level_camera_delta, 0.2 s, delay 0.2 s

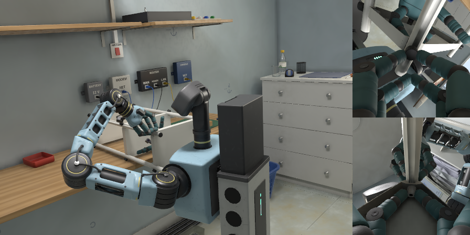R -127 390 1347, -20 -72 -67, -58 64 -51, 112, tips 18 -92 115, 19 92 115, -19 12 131, -19 -13 132. L -123 349 1298, 59 69 42, 23 -64 73, 10, tips 19 13 129, 19 -13 131, -19 -5 127, -19 5 127. Base. Camera 1346, -2 23 97, 100 8 0

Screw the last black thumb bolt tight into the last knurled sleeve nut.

R501500500500500500500t500500500i500500500m500489495r500511496 L496505495525534523490t500472482i500544464m500534472r500466472 B500500500
